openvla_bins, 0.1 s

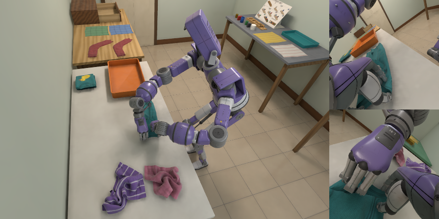R -132 161 1253, -8 65 75, 33 73 -60, 31, tips 15 24 124, 21 70 126, 4 70 126, -13 70 122. L -46 150 1271, -7 65 76, 33 73 -59, 31, tips 15 -24 124, 21 -70 125, 4 -70 125, -13 -70 122. Base. Camera 1034, 5 -70 -71

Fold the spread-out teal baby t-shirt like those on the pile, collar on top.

128 128 128 128 128 128 83 128 128 128 128 128 128 128 128 128 128 128 128 128 128 128 128 128 128 82 128 128 128 128 128 128 128 128 128 128 128 128 128 128 128
